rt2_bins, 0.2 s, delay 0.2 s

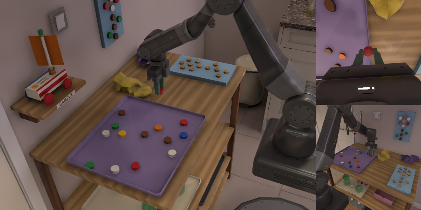R 617 -50 939, 0 0 -100, 0 -100 0, 29. Base. Camera 60 966 1750, 39 -69 -61, -89 -45 -6

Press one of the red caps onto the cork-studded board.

0 134 89 128 128 128 128 254 128 128 128
